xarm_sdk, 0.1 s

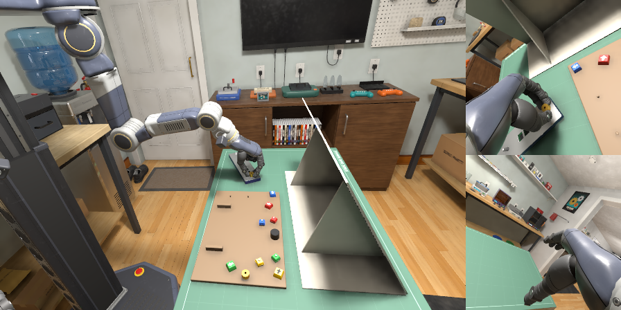R 484 -237 250, 64 -4 -77, 76 -5 64, 96, tips 15 -12 123, 21 106 124, 4 106 125, -13 107 122, -28 104 102. L 485 358 34, -1 0 -100, -87 -50 1, 8, tips 16 -36 124, 24 -60 125, 6 -58 125, -10 -41 57, -21 -40 52. Base. Camera 734 -235 471, -40 77 -49, 90 43 -7
right.set_servo_cartesian([484.5, -236.8, 249.8, 140.0, -0.1, 85.9])
right.set_gripper_position(850)
right.move_thumb(15.0, -12.1, 123.0)
right.move_index(21.1, 105.7, 124.2)
right.move_middle(4.0, 106.4, 125.3)
right.move_ring(-12.5, 106.7, 121.6)
right.move_little(-28.1, 104.4, 102.2)
left.set_servo_cartesian([485.0, 357.6, 33.6, 179.7, 0.5, -60.0])
left.set_gripper_position(67)
left.move_thumb(15.6, -36.4, 123.6)
left.move_index(23.6, -59.6, 125.0)
left.move_middle(5.8, -58.3, 124.6)
left.move_ring(-9.8, -41.0, 57.0)
left.move_little(-21.3, -40.5, 51.8)
base.move(0.0, 0.0, 0.0)

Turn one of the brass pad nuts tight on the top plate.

right.set_servo_cartesian([484.6, -236.6, 249.8, 140.0, -0.1, 85.9])
right.move_thumb(14.9, -12.0, 123.1)
right.move_index(21.1, 105.6, 124.3)
right.move_middle(3.9, 106.3, 125.3)
right.move_ring(-12.6, 106.7, 121.6)
left.set_servo_cartesian([485.2, 358.5, 33.1, 179.9, -0.2, -84.0])
left.set_gripper_position(0)
left.move_thumb(15.9, -46.1, 120.5)
left.move_index(22.5, -53.8, 123.1)
left.move_middle(5.8, -54.5, 123.1)
left.move_ring(-9.9, -41.2, 56.7)
left.move_little(-21.4, -41.7, 51.2)
base.move(0.0, -0.1, 0.0)
